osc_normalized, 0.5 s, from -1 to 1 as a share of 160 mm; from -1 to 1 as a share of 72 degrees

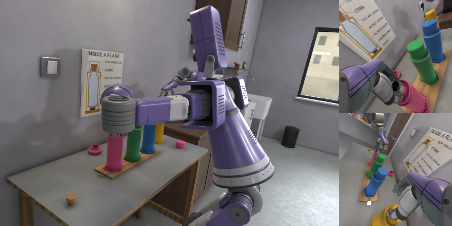R 446 -240 297, 0 0 -100, 54 84 0, 47, tips 15 16 124, 24 78 125, 6 78 125, -10 41 66. L 444 201 208, 1 0 -100, -86 50 -1, 28, tips 15 -24 124, 24 -68 126, 6 -67 125, -10 -42 56. Base. Camera -240 931 571, 47 -85 -24, -85 -51 13

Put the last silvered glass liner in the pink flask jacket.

[0.000, 0.000, 0.000, 0.000, 0.000, 0.000, 0.03, 0.000, 0.000, 0.000, 0.000, 0.000, 0.000, 0.000, 0.000, 0.000, 0.000, 0.000, 0.000, 0.001, -0.001, 0.029, 0.000, 0.000, 0.000, 0.33, -0.010, 0.115, 0.026, 0.008, -0.067, 0.015, 0.002, -0.052, 0.014, 0.000, 0.000, 0.000, 0.000, 0.000, 0.000]
